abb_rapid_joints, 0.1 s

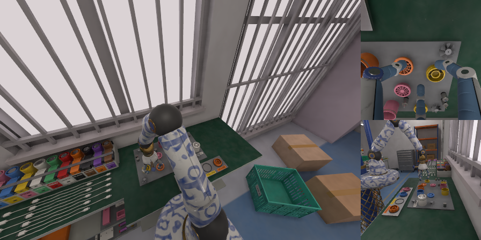R joints -10 35 6 114 -7 32 -39, 466 109 821, -1 0 -100, 50 86 -1, 65, tips 0 -41 147, 35 20 147, -35 20 147. Torso joints 515. Base. Camera 18 116 1550, 70 -32 -63, -42 -91 0
MoveAbsJ [-9.9,35.2,6.2,113.7,-6.8,32.0,-39.0], vmax, fine, tool0;
g_MoveTo 64.7;
Set_thumb [0.0,-40.5,146.7];
Set_index [34.8,19.9,146.6];
Set_middle [-35.2,20.0,147.0];
Set_torso [514.5];
Set_base [0.0,0.0,0.0];

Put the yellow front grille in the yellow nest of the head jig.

MoveAbsJ [-13.1,39.5,6.3,106.0,-6.8,34.9,-36.3], vmax, fine, tool0;
g_MoveTo 64.9;
Set_thumb [0.0,-40.7,146.7];
Set_index [34.6,19.9,146.6];
Set_middle [-35.2,19.8,147.0];
Set_base [0.1,0.1,0.0];
